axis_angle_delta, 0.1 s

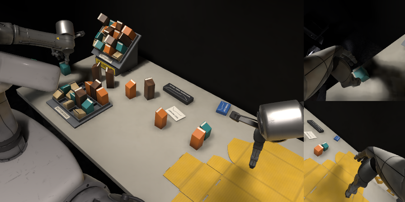R 524 -378 264, 0 0 -100, 100 0 0, 104, tips 9 -10 133, 25 112 135, 6 113 135, -11 113 131. L 636 647 89, -1 -1 -100, -14 -99 1, 52, tips 13 -17 134, 26 -84 136, 7 -85 135, -11 -44 71. Base. Camera -47 -396 830, 63 43 -65, 60 -80 5

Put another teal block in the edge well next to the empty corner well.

right position: 0.0 0.0 0.0; rotation: 0.63 -0.77 0.05 0.1; middle: 0.0 0.0 0.0
left position: 0.0 0.0 -0.1; rotation: 0.62 -0.78 0.05 0.5; gripper: 5.1; thumb: 0.0 0.0 0.0; index: 0.0 0.0 0.0; middle: 0.0 0.0 0.0; ring: 0.0 0.0 0.0
base: 0.0 0.0 0.0
